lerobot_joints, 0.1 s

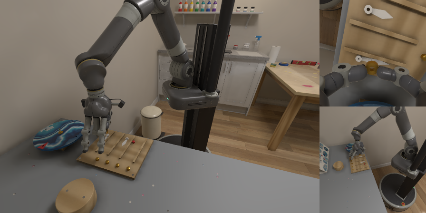R joints -27 27 8 104 -20 58 -53, 507 293 65, 0 0 -100, 28 96 0, 14, tips 0 -21 158, 30 112 167, 0 16 160, -30 110 168. Torso joints 650. Base. Camera 387 836 486, -20 -84 -50, -98 22 1
{"j1.pos": -26.7, "j2.pos": 26.6, "j3.pos": 8.0, "j4.pos": 103.8, "j5.pos": -20.2, "j6.pos": 58.2, "j7.pos": -52.5, "grip.pos": 9, "thumb_x.pos": 0.0, "thumb_y.pos": -20.7, "thumb_z.pos": 158.0, "index_x.pos": 30.3, "index_y.pos": 112.1, "index_z.pos": 166.6, "middle_x.pos": 0.0, "middle_y.pos": 16.3, "middle_z.pos": 160.4, "ring_x.pos": -30.3, "ring_y.pos": 109.9, "ring_z.pos": 167.8, "t1.pos": 650.0, "forward.pos": 0.0, "left.pos": 0.0, "turn_left.pos": 0.0}

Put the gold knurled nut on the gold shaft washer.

{"j1.pos": -21.1, "j2.pos": 28.8, "j3.pos": 12.1, "j4.pos": 96.8, "j5.pos": -24.6, "j6.pos": 65.3, "j7.pos": -76.5, "grip.pos": 0, "thumb_x.pos": 0.0, "thumb_y.pos": -18.1, "thumb_z.pos": 156.4, "index_x.pos": 30.3, "index_y.pos": 110.6, "index_z.pos": 167.6, "middle_x.pos": 0.0, "middle_y.pos": 13.0, "middle_z.pos": 159.0, "ring_x.pos": -30.3, "ring_y.pos": 110.0, "ring_z.pos": 167.6, "t1.pos": 650.0, "forward.pos": 0.0, "left.pos": 0.0, "turn_left.pos": 0.0}
